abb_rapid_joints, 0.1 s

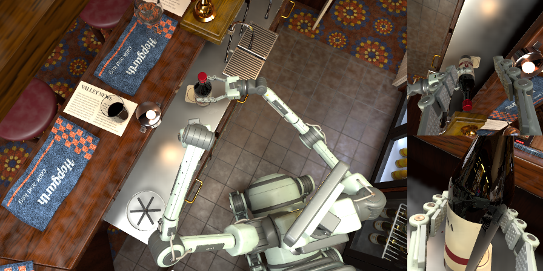R joints 58 -4 -35 72 -107 53 -39, 681 243 170, 28 94 -20, 96 -27 7, 71. L joints -16 127 60 90 -58 109 -152, 448 325 396, 29 1 -96, 8 100 3, 60. Torso joints 272. Camera 225 349 1273, 23 -6 -97, -27 -96 -1
T_ROB_R: MoveAbsJ [58.4,-4.2,-35.0,72.1,-106.8,52.7,-38.8], vmax, fine, tool0;
T_ROB_R: g_MoveTo 71.0;
T_ROB_L: MoveAbsJ [-15.6,127.0,60.4,89.7,-57.9,109.1,-151.9], vmax, fine, tool0;
T_ROB_L: g_MoveTo 60.1;
Set_torso [272.2];

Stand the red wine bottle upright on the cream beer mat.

T_ROB_R: MoveAbsJ [60.7,-5.9,-34.5,65.7,-106.6,51.2,-38.8], vmax, fine, tool0;
T_ROB_R: g_MoveTo 61.6;
T_ROB_L: MoveAbsJ [-15.5,126.9,60.4,89.9,-57.8,109.2,-151.7], vmax, fine, tool0;
